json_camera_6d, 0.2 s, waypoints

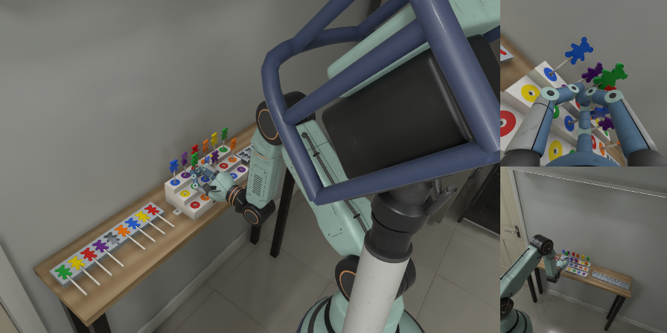R -174 14 1180, -80 -44 42, 58 -76 31, 1, tips 0 -7 146, -7 -1 133, -8 7 146. Base. Camera 908, 9 -77 -64
{"arm": {"position": [-0.174, 0.014, 1.180], "rotation": [-0.183, -0.486, -0.855, 0.578, -0.756, 0.306], "gripper": 0.001, "thumb": [0.000, -0.007, 0.146], "index": [-0.007, -0.001, 0.133], "middle": [-0.008, 0.007, 0.146]}, "base": [0.000, 0.000, 0.000]}

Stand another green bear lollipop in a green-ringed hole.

{"arm": {"position": [-0.174, 0.016, 1.183], "rotation": [-0.184, -0.488, -0.853, 0.578, -0.756, 0.307], "gripper": 0.000, "thumb": [0.000, 0.005, 0.139], "index": [-0.006, -0.004, 0.134], "middle": [0.002, -0.001, 0.140]}, "base": [0.000, 0.000, 0.000]}
